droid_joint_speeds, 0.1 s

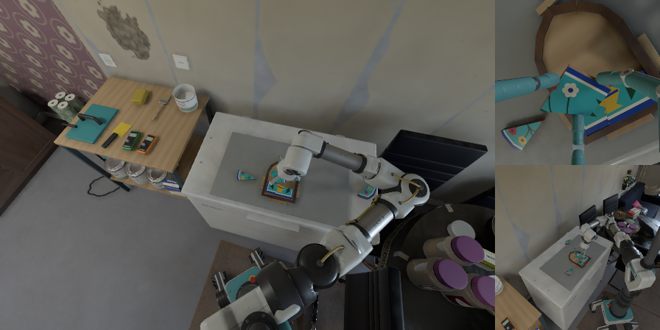R joints 87 88 -68 131 -97 94 61, 405 -357 89, 26 -12 -96, -90 32 -29, 51, tips 0 -30 199, 27 16 199, -30 18 199. Torso joints 271. Base. Camera 124 -40 932, 42 -22 -88, -47 -88 0

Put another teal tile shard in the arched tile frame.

[-0.18, 0.05, -0.08, -0.52, 0.36, 0.11, 0.36, 0.79, 0.000, 0.000, 0.000, 0.000, 0.000, 0.000, 0.000, 0.000, 0.000, 0.000, 0.000, 0.000, 0.00]
